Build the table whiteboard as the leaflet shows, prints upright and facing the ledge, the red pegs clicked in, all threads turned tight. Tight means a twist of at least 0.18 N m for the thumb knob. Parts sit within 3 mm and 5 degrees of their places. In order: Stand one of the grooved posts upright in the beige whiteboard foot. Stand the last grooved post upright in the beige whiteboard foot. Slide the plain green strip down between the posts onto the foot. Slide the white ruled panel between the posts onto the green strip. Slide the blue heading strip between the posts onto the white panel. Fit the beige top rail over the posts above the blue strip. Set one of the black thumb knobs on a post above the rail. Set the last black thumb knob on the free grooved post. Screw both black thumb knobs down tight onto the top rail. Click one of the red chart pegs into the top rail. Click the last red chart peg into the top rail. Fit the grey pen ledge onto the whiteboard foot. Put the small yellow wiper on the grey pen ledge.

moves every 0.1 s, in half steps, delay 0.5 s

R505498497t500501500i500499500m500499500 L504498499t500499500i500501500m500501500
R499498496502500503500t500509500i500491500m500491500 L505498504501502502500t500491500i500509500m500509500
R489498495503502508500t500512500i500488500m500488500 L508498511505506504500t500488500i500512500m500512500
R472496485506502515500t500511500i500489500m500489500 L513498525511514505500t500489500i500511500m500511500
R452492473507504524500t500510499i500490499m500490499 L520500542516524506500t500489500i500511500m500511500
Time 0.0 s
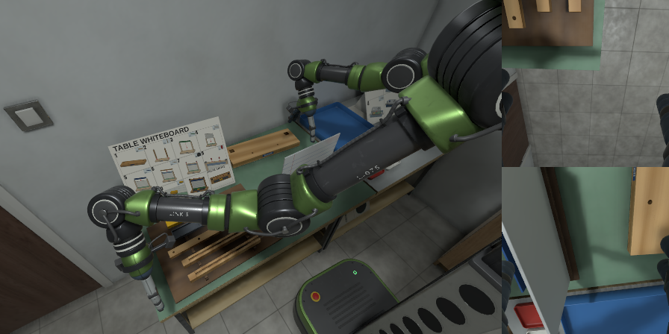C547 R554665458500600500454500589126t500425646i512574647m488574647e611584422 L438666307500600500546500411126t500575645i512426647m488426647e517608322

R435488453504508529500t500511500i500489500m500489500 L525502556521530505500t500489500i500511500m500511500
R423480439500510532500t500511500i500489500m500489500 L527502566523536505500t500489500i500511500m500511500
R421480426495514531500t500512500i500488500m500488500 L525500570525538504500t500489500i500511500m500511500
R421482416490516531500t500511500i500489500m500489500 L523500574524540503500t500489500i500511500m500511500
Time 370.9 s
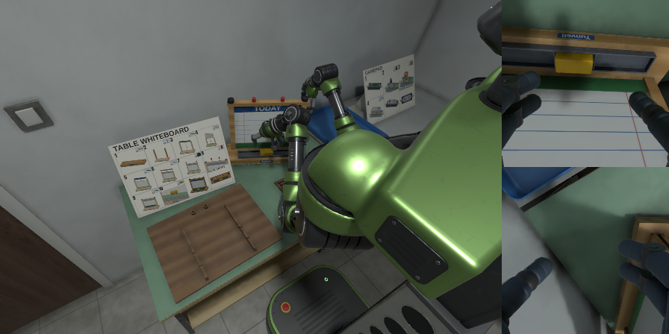C547 R567677512486599504515506401060t500461645i512537646m488538646e606664423 L517679452491591541400494493079t500549646i512452647m488452647e538675356

R502496499
hold
hold
hold
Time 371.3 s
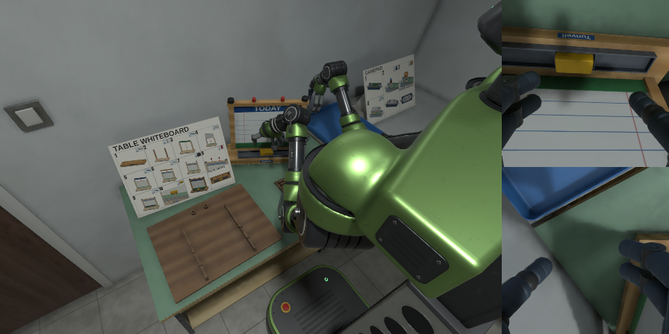C547 R576675516486599504515506401060t500461645i512537646m488538646e610664425 L518679452491591541400494493079t500549646i512452647m488452647e538675356

hold
hold
hold
hold
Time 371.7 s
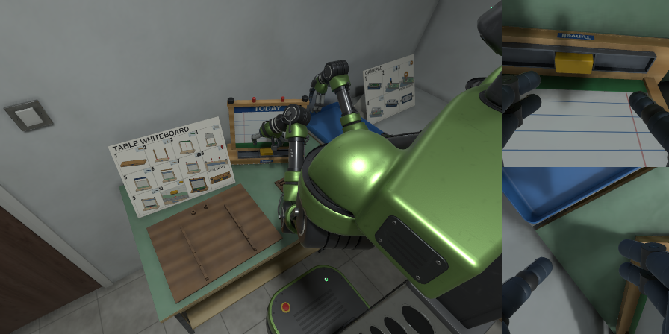C547 R576674516486599504515506401060t500461645i512537646m488538646e611664425 L517679452491591541400494493079t500549646i512452647m488452647e538675356

hold
hold
hold
hold
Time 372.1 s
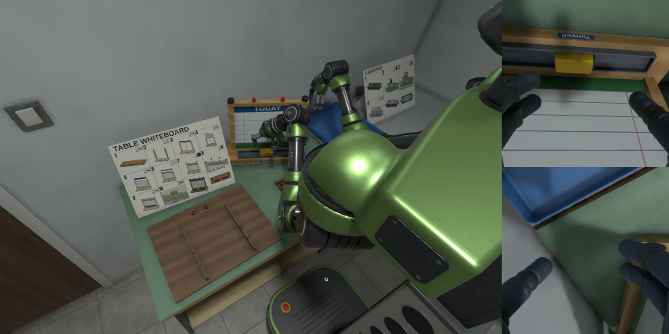C547 R576674516486599504515506401060t500461645i512537646m488538646e611664425 L517679452491591541400494493079t500549646i512452647m488452647e538675356

done
